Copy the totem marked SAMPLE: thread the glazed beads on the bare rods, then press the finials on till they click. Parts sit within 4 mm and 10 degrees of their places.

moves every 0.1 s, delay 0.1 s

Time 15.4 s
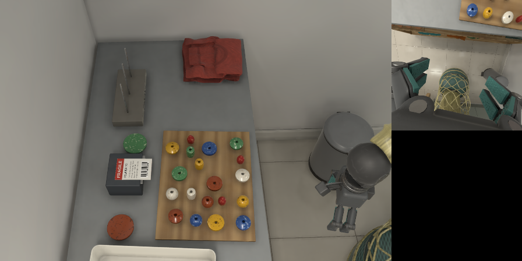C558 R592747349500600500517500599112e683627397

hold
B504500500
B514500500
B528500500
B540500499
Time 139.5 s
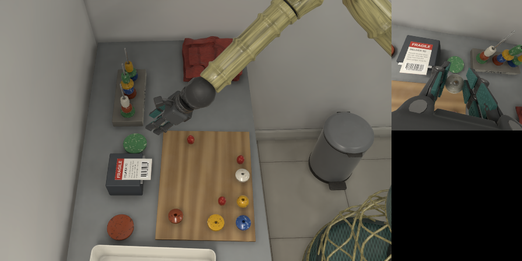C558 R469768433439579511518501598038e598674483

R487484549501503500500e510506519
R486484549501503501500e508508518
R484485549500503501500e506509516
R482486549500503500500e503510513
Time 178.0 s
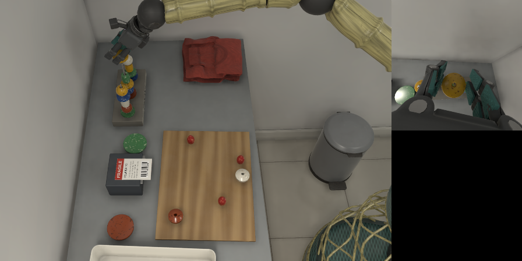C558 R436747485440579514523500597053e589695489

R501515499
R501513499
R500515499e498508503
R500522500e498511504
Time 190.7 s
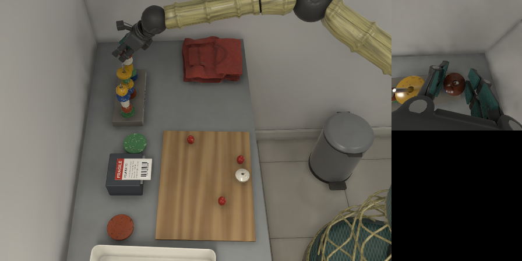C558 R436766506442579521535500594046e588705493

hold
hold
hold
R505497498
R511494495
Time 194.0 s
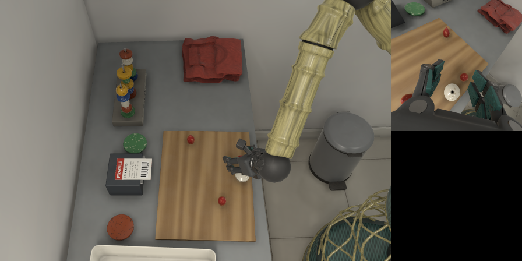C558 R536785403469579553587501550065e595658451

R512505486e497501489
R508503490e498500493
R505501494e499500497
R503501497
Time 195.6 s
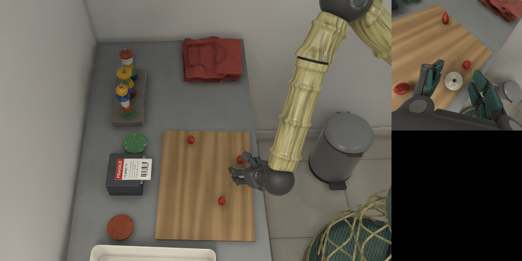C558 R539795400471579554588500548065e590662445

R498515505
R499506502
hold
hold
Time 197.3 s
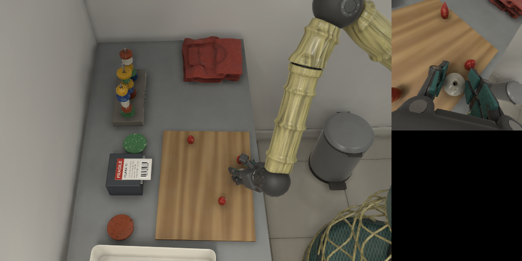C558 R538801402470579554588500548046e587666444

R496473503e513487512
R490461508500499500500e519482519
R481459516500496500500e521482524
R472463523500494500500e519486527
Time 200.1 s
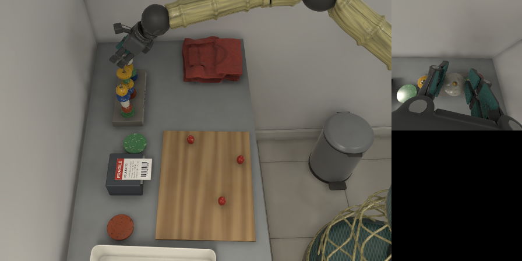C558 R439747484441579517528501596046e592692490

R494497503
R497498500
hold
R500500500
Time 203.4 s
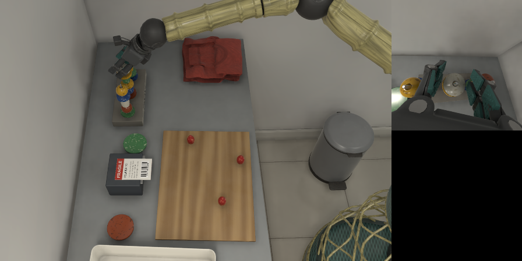C558 R436762485440579517528501596057e588700490

R525488491
R536486487e526473518
R544488479500499499500e530472519
R546496473500499499487e528474516
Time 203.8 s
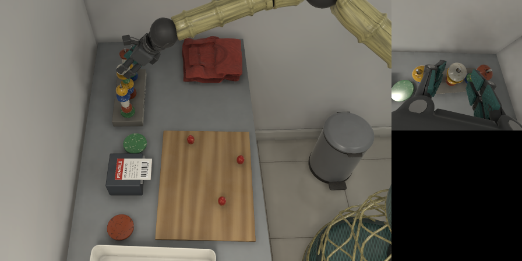C558 R446758481440578517528501596057e596691495

R542506468500498499500e522479511
R539515465e516484506
R537521465500498499500e512488503
R537525466500498499500e509491502
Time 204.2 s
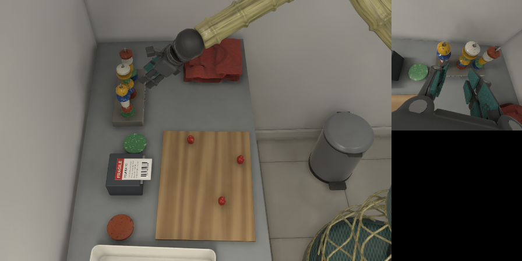C558 R464760468440578516526500597044e606681500

R536526466499498499500e506493501
R535528467500498499500e503495500
R534527468500498499500e501497499
R532526470500498499500e499499499
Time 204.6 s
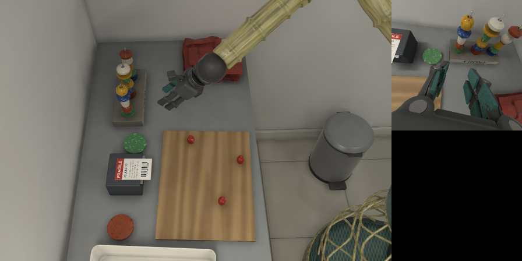C558 R480771453439578514523500597044e609678501

R529523473e498501498
R525521476500499499500
R521518480
R517514484
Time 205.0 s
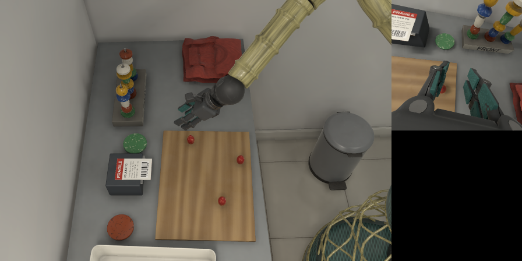C558 R493782441439578513521500598044e608678500

R513510488499499500500
R509507491
R505504494
R503502496
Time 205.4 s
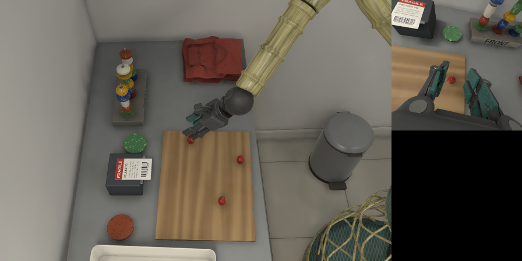C558 R499786436439578512520501598044e607678499

hold
hold
hold
R500500500
hold
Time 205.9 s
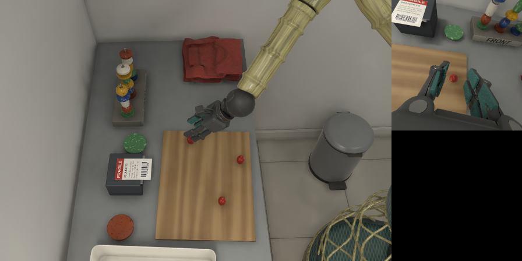C558 R499787435439579512520501598044e607678499

R500500500
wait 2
R497508500
R494516501
R491525502
R490528502e485519498
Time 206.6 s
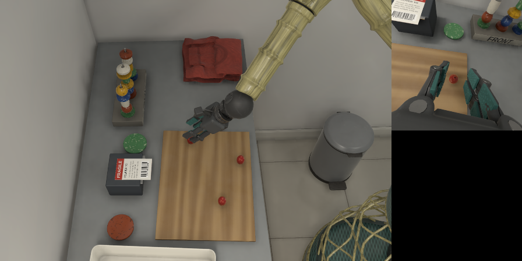C558 R498790435439579512520501598044e605680498

R492523501e488517499
R495515500e492511499
R498507500e496506500
Re499502500
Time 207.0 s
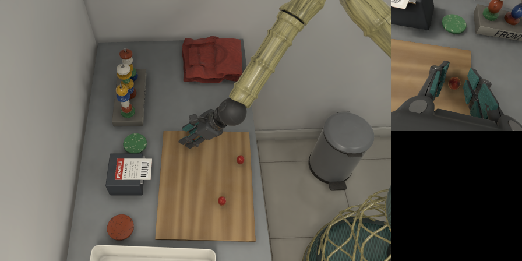C558 R494801436440579512520501598044e600687497

hold
R500499500500500500473
R500499500
hold
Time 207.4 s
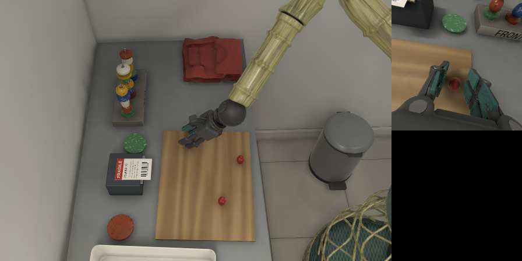C558 R494801436439579512520501598042e600687497

hold
hold
hold
R500494499500500500490
R499487500
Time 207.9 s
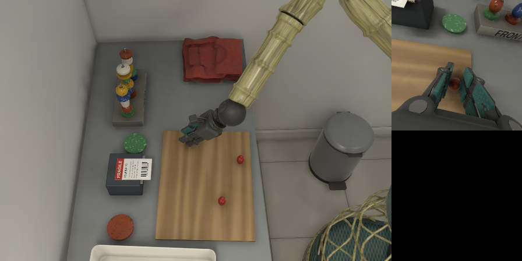C558 R494801436439579512520501598025e600687497

R496473502
R490462504e511481499
R481457508e510483498
R473459512e506487496
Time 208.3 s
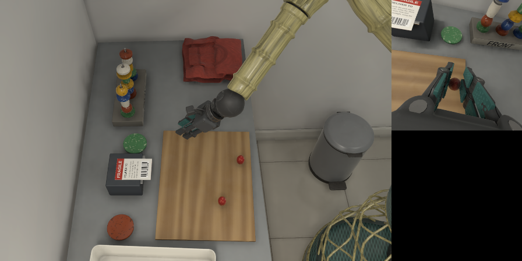C558 R490785438439579512520501598025e604680497

R466462516e502492496
R463464517e498497496
R461467517e495502495
R460470518e492505494
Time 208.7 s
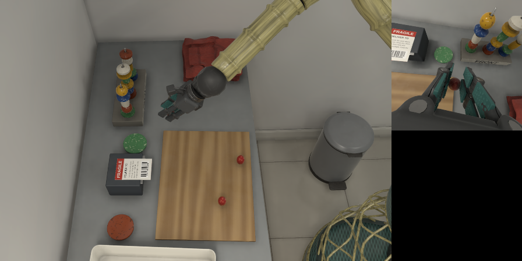C558 R476771445440579512520501598025e604678496

R459472518501500502500e490507493
R459471519e488508492
R461474519e486511491
R462477518e485512490
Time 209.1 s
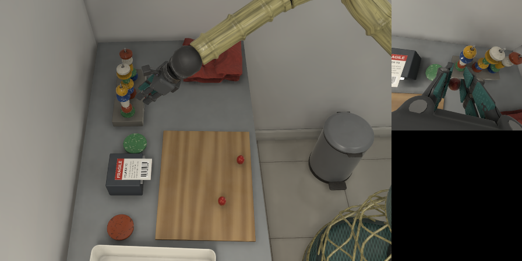C558 R458759453439579512520500598025e600681492

R465481516e484513489
R469485514e485513489
R474489511
R478491510
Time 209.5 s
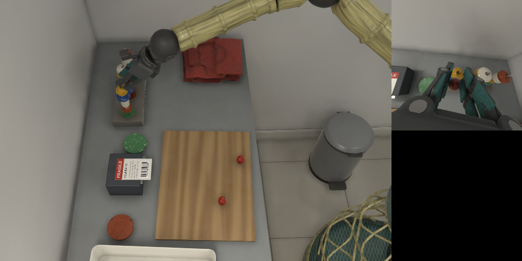C558 R444751460439579512520500598025e593687488

R484494507500500501500
R489496504
R494498503
R497499502
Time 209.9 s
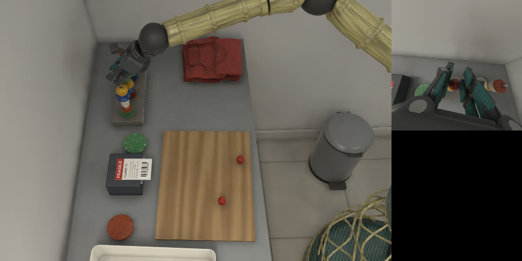C558 R437749463439578512520501598025e589691484

hold
R500499500
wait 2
R500506499
R500512499
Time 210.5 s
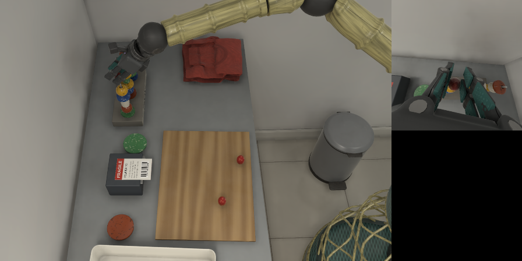C558 R437749464439578512520501598025e588691484

R500513499
R500509500
R501508499e499506503
R501508499
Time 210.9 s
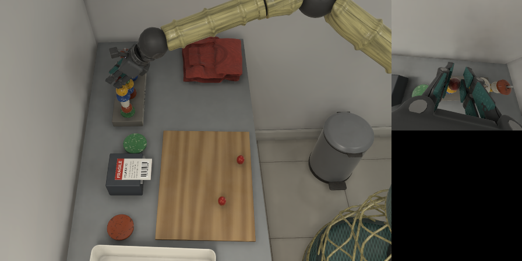C558 R437754464439578512520501598025e587693484

R499510500
R499510500
R500509499
R499512500
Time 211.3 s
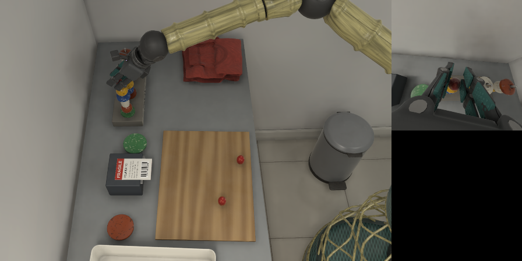C558 R437757464438578512520501598025e587694484

R499513500
hold
hold
R499505500
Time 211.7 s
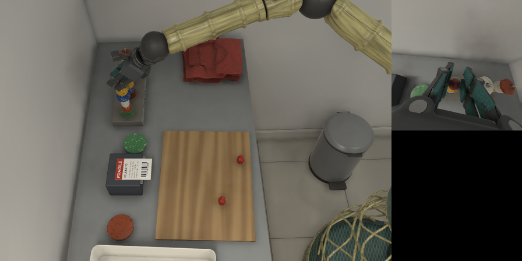C558 R437757464438577512520501598025e587694484

R500499499
R500497499
hold
hold
R500499500
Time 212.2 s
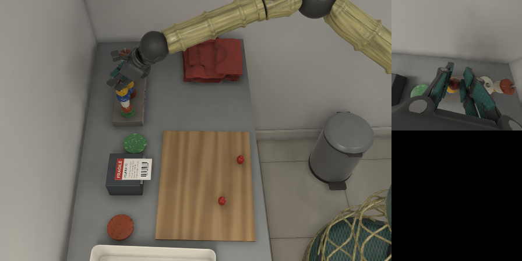C558 R437757464438578512520501598025e587694484

R500500500500500500513
hold
hold
hold
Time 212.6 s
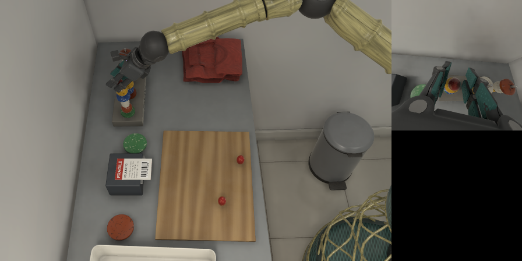C558 R437757464438578512520501598038e587694484

hold
hold
R505498499
R512495497
R525489494e517483514
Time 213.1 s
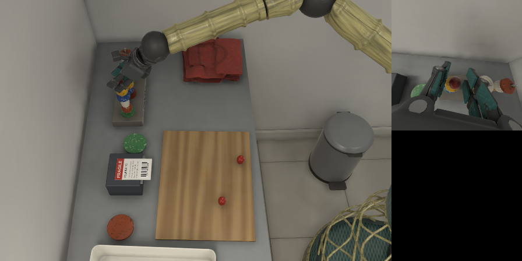C558 R438757463438578512520501598038e588693485

R537486490e525476519
R546489486e529472519
R550494482500500499506e530472517
R550502479e527476514
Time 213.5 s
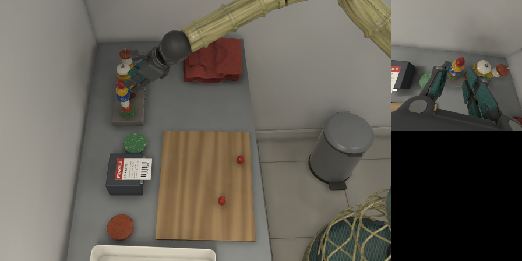C558 R455752458438577512520501598038e598683492

R548507477e523480511
R547513477e520484509
R547515476e518486507
R547518477500499498500e516489506
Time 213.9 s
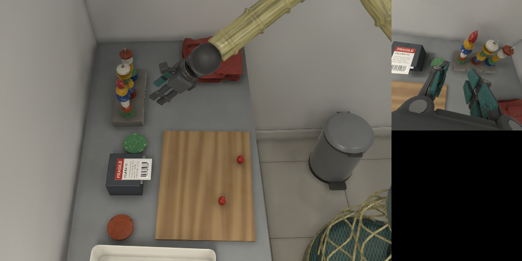C558 R476756449438577512520501598044e609674497

R546519476e513491505
R545520476e511492504
R545521477e509494503
R545522478e507496503
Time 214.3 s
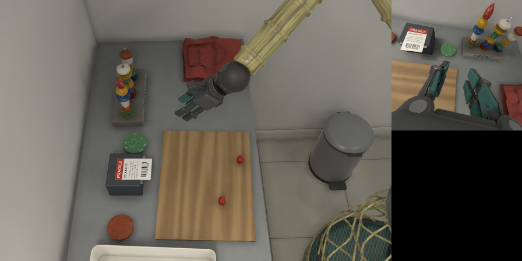C558 R498765437438578511519501598044e616669500

R545522477e504497502
R544522477500499499500e502499501
R544522477
R543522478
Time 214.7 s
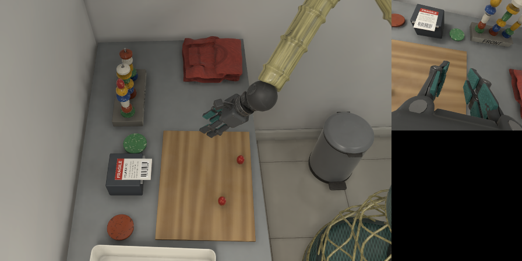C558 R515774429438578511518501598044e617668500

R540520479e495502498
R536518481e494504498
R532516484e493503497
R527514487500500499500e493503497
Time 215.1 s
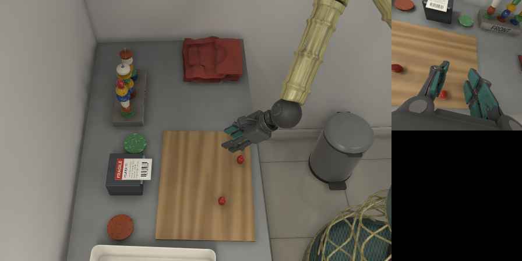C558 R533783419438578511518501598044e615669499

R522511489
R516508492
R511506493
R506503496
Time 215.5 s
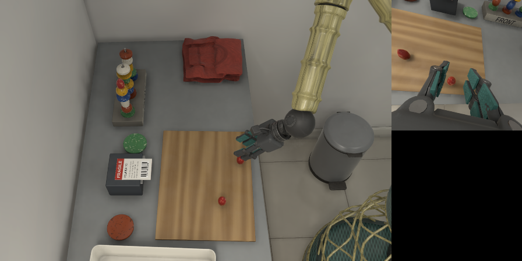C558 R540786416439578511518501598044e613670498

R503502498
R502501499
hold
hold
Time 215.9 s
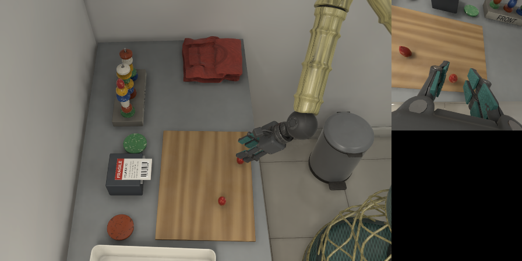C558 R542787415439579511518501598044e612670497

hold
R497507500
R494516500
R491524500
R490527501
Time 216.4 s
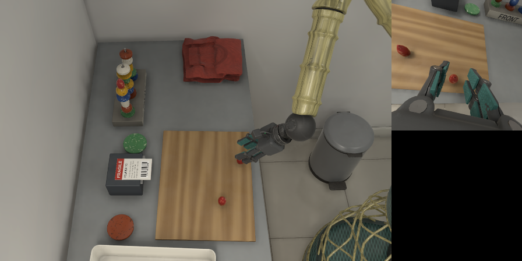C558 R540792415439579511518500598044e608674496

R492522502
R496515501
R498507500
hold
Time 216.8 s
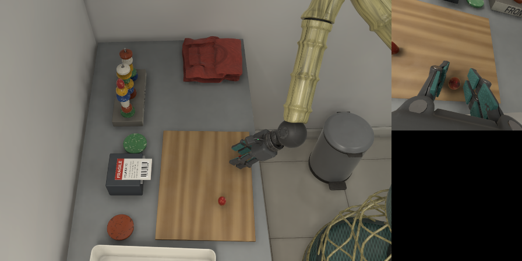C558 R537801415439579511518500598044e603679496

hold
R500499499500499500473
hold
R500500500500500500500
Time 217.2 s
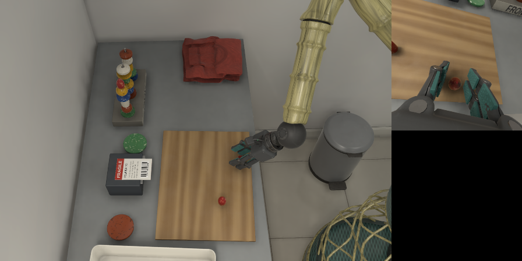C558 R537801415439579510517500598037e604679496

hold
hold
hold
R500494499
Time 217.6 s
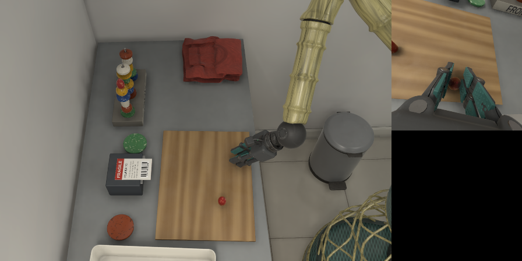C558 R537801415439579510518500598025e604679496

R499485500
R496472503
R490461507
R479458514500501500500e525479507
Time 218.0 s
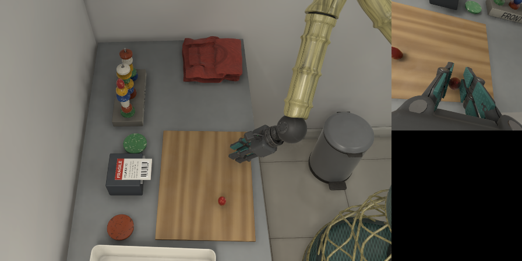C558 R536792416439579510517501598025e607675496

R469462520e522485509
R463470525500501500500e516491507
R459474528e511495506
R458478528500502500500e506499504
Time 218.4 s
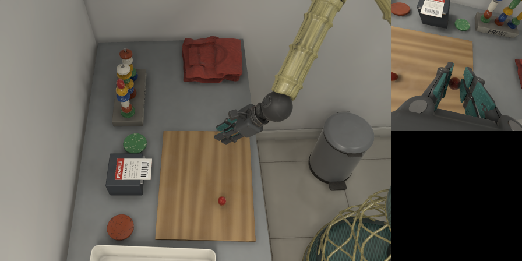C558 R522777426440579511519500598025e617667500

R457480528e502501502
R457482529500502501500e499503502
R456482530e496505501
R456484530501501501500e493507500
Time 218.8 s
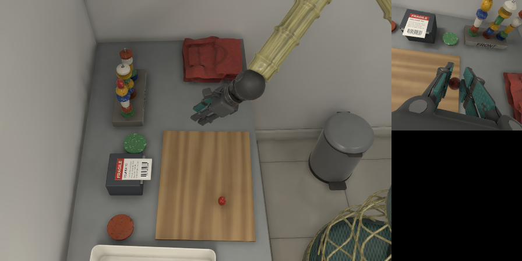C558 R500767441440579512522501598025e618668501

R456485529501502501500e491508498
R456486529e489509497
R456486529500502501500e487511497
R456486529e485513497
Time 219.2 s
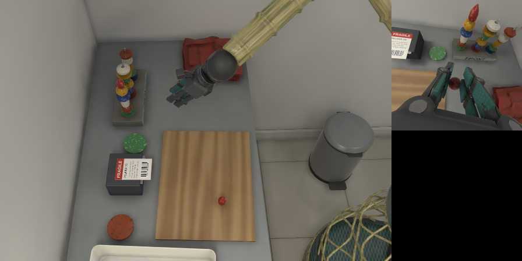C558 R483762452440579514524500597025e614671500

R456487530500501501500e483514495
R456487530500501501500e482516494
R456487529501502501500e480518492
R457487528e478519490
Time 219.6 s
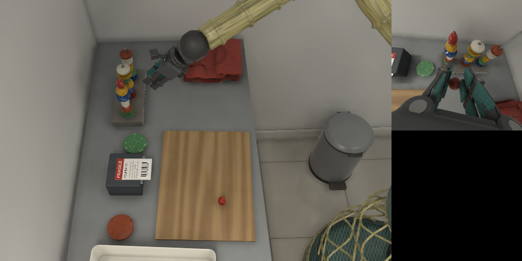C558 R464756466441579515525501597025e607678499

R459488527e478519489
R463489524500501501500e479519489
R467490521e480518488
R472492517e482516488
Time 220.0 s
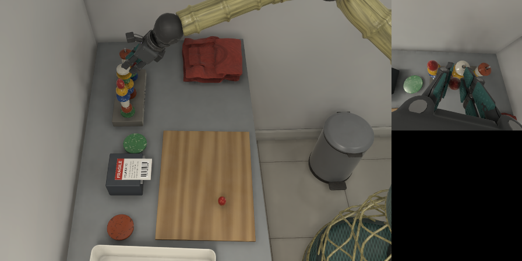C558 R447750478441579516527501596025e598686494

R478494513501501501500e485512488
R483495510e488510490
R488496507
R493499503
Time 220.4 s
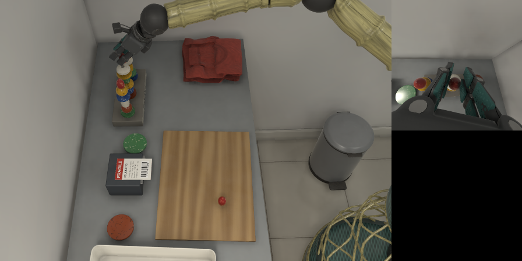C558 R438748484441579517528500596025e591692489

R497498501
hold
hold
hold
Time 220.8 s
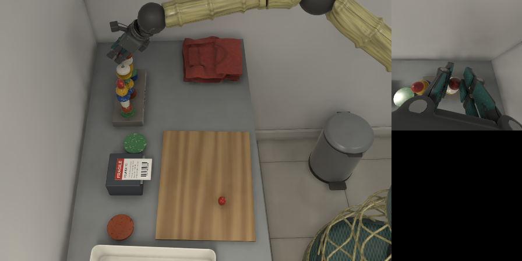C558 R436747485441579517528500596025e589694488

hold
R500506500
R500512500
R500513500
R500510500
